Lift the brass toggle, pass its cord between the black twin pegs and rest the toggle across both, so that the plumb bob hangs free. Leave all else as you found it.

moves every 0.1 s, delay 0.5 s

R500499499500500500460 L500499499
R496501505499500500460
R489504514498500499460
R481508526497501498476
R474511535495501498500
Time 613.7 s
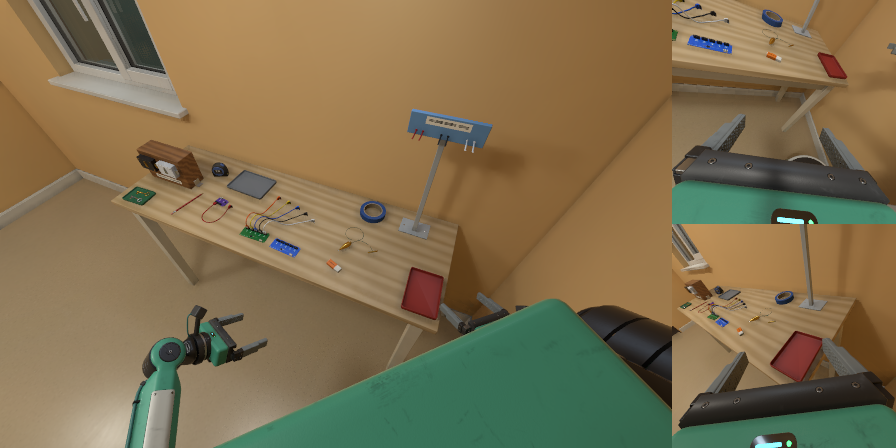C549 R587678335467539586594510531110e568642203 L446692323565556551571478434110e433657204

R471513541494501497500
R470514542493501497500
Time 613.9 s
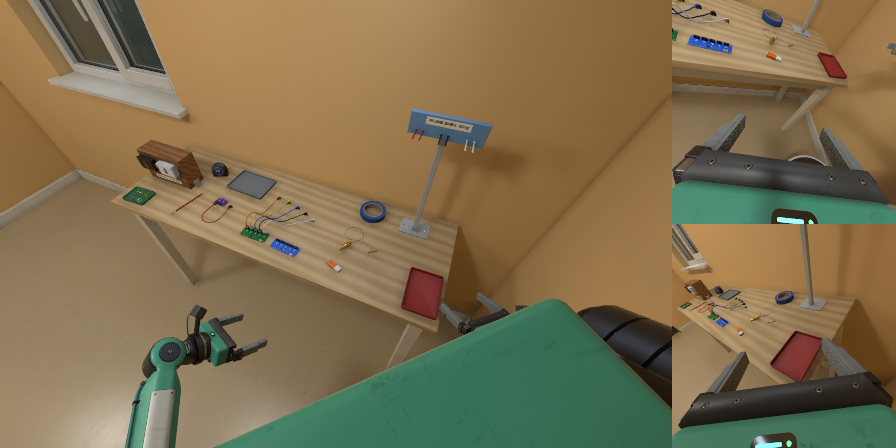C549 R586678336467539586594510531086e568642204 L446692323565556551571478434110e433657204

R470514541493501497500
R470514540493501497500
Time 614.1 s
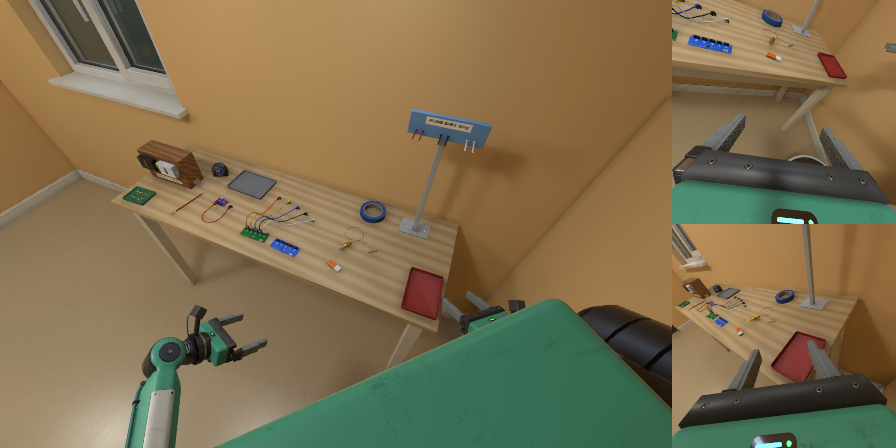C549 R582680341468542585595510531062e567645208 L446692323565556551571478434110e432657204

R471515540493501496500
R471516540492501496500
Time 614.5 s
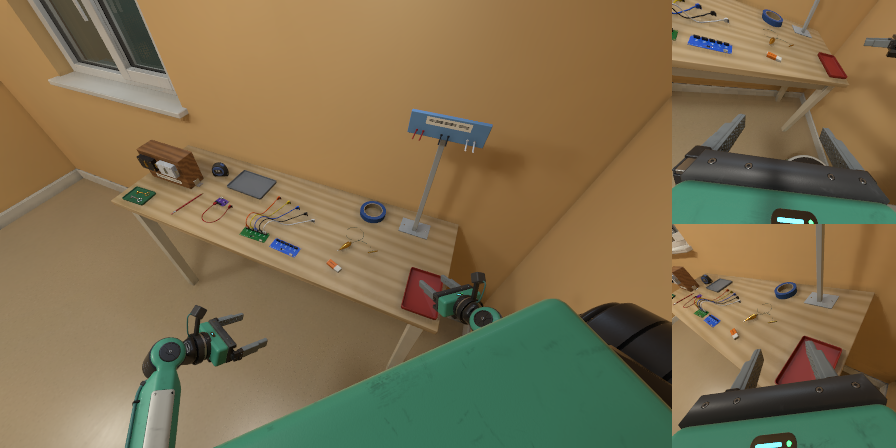C549 R570686358471551581595509529062e560653224 L446692323565556551571478434110e433657203

R474519540490501496500e478500550
R474520539489502495500e480497551
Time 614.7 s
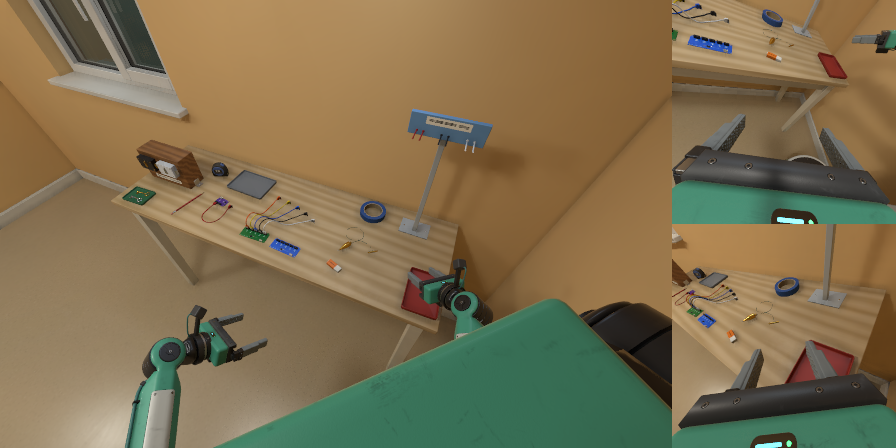C549 R564689367473556579596508528062e554656234 L447692322565556551571478434110e433657203

R475523538488502494500
R477526536487502494500
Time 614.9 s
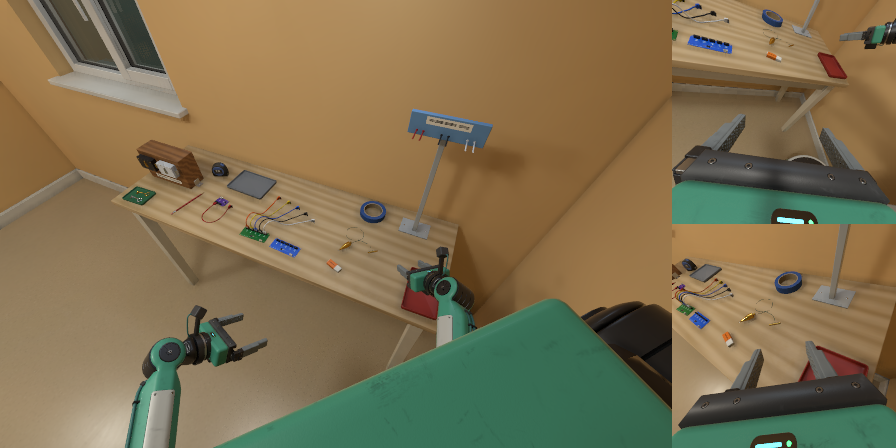C549 R558693376475561575596507527062e548657244 L447692322565556551571478434110e433657203

R482525531487502494500
R488522522488501495500
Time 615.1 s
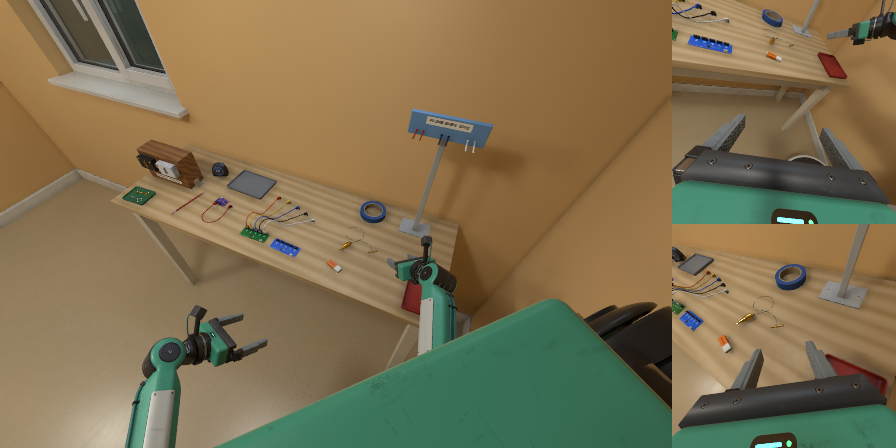C549 R552697385477567571596506526062e544657255 L447692322565556551571478434110e433657203

R494516512491501496500
R498510505494501497500
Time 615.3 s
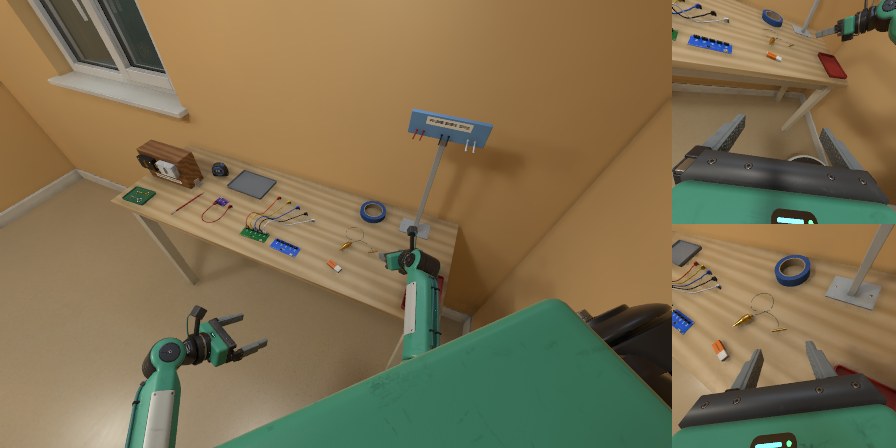C549 R546703393481574565597504524062e540656266 L447692322565556551571478434110e433657203

R500504501496500498500
hold
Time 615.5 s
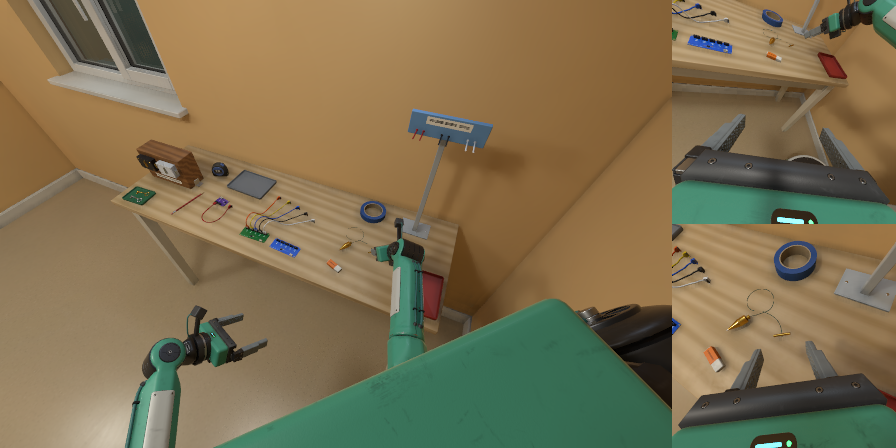C549 R542708400485580558597502522062e537653277 L447692322565556551571478434110e433657203

R500499500500500500500
hold
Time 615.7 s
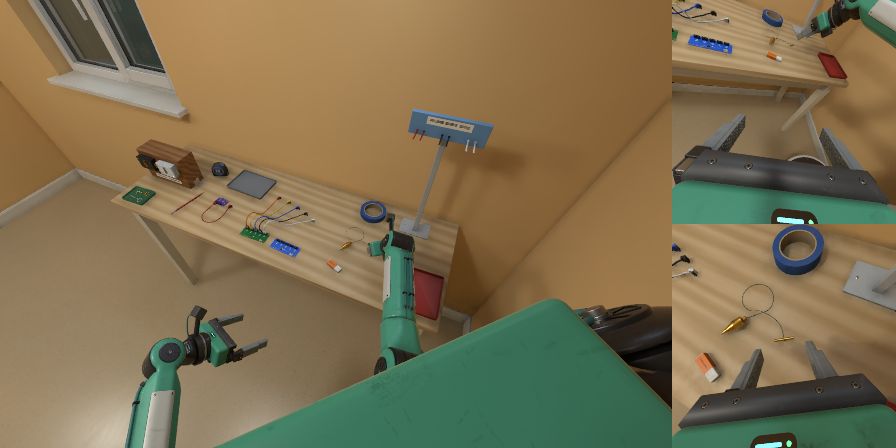C549 R541712403488585552598501522062e536651283 L447692322565556551571478434110e433657202

hold
R499505502
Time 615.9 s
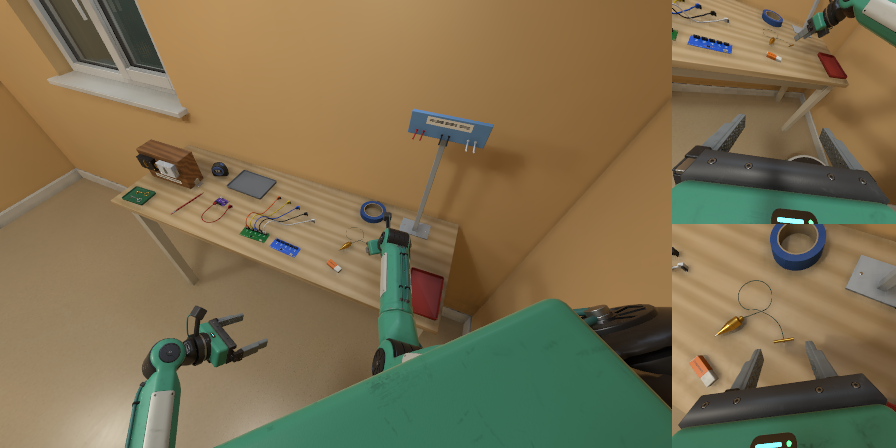C549 R541714404489587549598500522062e535651285 L447692322565556551571478434110e433657202

R497514507
R496522511500501500500e507496517
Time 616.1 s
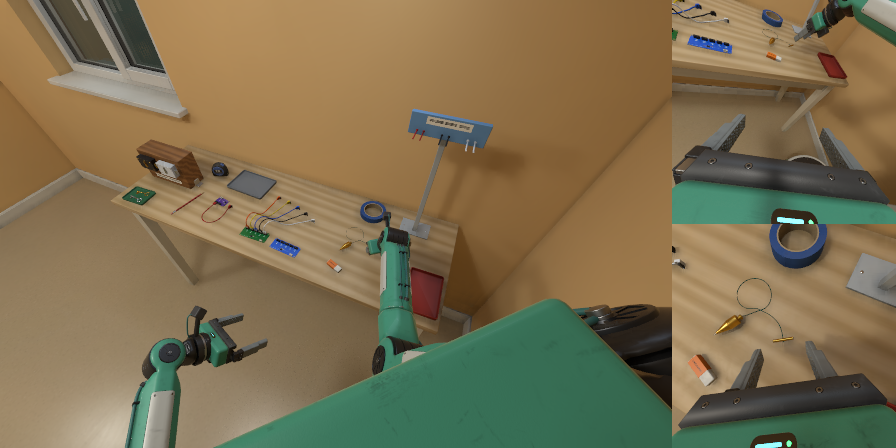C549 R541714404489587549598500522062e535651286 L447692322565556551571478434110e433657203

R496525513
R497521511
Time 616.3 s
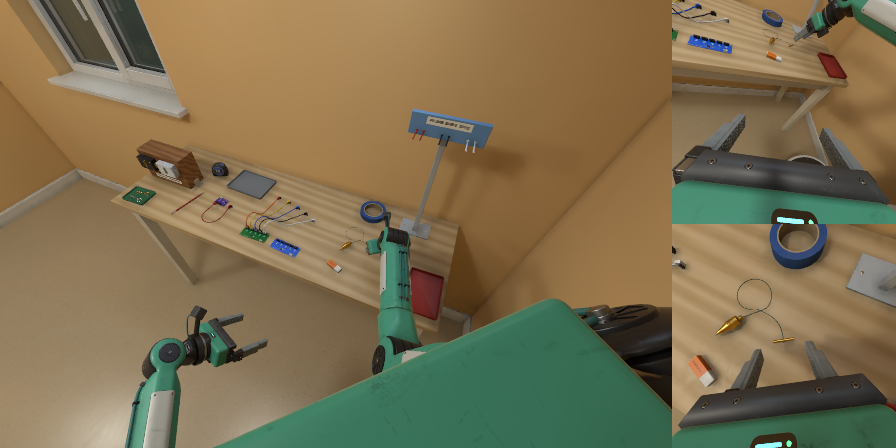C549 R540714404489587549598500522062e535651286 L447692322565556551571478434110e433657203

R499513507e501493516
R499507503e496494511
